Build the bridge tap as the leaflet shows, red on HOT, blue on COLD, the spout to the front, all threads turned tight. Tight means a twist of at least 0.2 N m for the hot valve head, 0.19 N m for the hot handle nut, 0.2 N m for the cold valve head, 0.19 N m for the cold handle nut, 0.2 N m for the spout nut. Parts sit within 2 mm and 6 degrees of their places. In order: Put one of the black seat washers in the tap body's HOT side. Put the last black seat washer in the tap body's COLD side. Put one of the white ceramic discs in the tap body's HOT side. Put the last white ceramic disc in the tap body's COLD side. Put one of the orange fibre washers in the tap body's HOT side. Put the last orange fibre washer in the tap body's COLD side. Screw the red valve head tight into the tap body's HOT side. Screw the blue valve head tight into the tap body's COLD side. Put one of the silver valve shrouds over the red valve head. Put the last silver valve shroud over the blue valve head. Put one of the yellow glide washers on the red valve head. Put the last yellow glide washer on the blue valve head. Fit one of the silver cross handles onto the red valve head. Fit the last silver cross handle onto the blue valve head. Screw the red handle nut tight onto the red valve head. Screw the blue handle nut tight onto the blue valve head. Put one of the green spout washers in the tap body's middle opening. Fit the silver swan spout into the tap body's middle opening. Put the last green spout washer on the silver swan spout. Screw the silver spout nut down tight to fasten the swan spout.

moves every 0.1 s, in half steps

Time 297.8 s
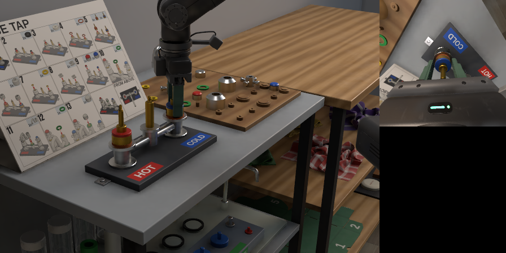C524 R491620546500600500522500403045e559499531

R500488500500496500500
R503464501500486500500
R507440510500460500500
R513424523500426500500
R526434544500404500500
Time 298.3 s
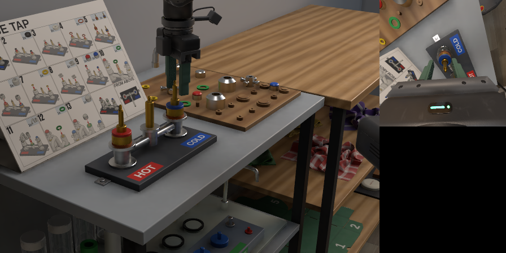C524 R493606549500600500559500419045e565494532

R539464565500398500500
R546498580500396500515
R548524586500396500500
R550540587500396500500
R550544587500394500500
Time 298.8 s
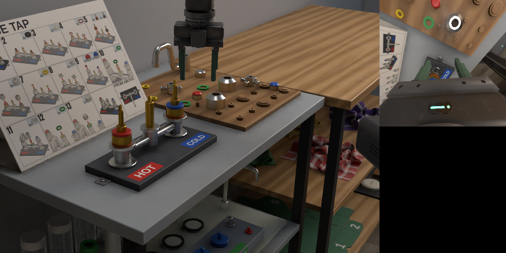C524 R505610571500600499600500504060e570490543

R549544583502394499500
R548546581502394499500
R540542569500402500500
R530538549500418500500
R517526528502442499500
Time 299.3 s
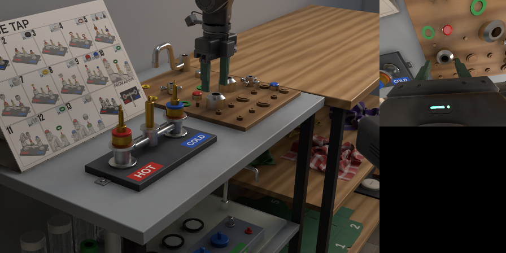C524 R514621589500600499566501575060e567494554

R509510510502472499500
hold
hold
hold
hold
